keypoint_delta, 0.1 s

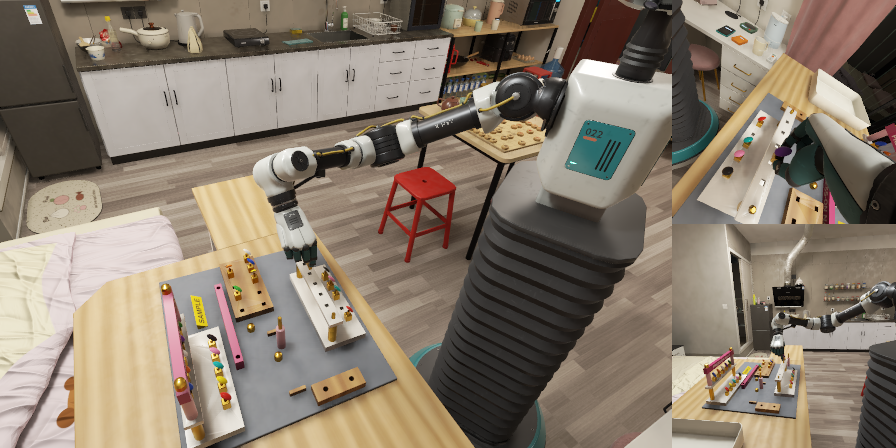R -36 646 680, 13 99 6, 42 0 -91, 3, tips 15 34 124, 16 60 125, 6 45 63, -10 42 56, -22 42 51. Base. Camera 801, 3 62 79, 100 -5 0

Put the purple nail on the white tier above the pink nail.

R500505500502500496498500505t501514496i502486495r500500500l500500500 B500500500
